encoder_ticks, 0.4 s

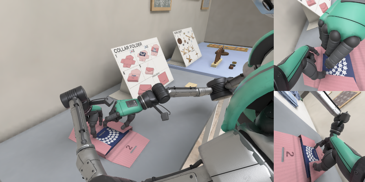R joints 44 28 -60 110 24 -40 8, 499 89 871, 44 26 -86, 41 79 45, 44, tips 12 6 123, 15 86 121, 6 44 74, -10 40 66, -21 39 60. L joints 54 30 -42 81 68 -74 -27, 570 114 842, -9 2 -100, -52 85 6, 42, tips 14 -9 123, 15 -89 124, 7 -43 74, -10 -40 66, -21 -39 60. Torso joints 236. Base. Camera 134 457 1289, 51 -73 -46, -81 -58 1
2551,2364,1366,3295,2323,1597,2142,44,12,6,123,15,86,121,6,44,74,-10,40,66,-21,39,60,2667,2392,1570,2972,2821,1203,1739,42,14,-9,123,15,-89,124,7,-43,74,-10,-40,66,-21,-39,60,236,0,0,2048

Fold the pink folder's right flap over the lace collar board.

2545,2380,1361,3286,2333,1626,2130,35,16,14,116,16,78,114,6,44,73,-10,40,66,-21,39,59,2640,2409,1604,2981,2871,1225,1680,46,14,-6,123,15,-89,124,6,-43,74,-10,-41,66,-21,-39,60,236,0,0,2048
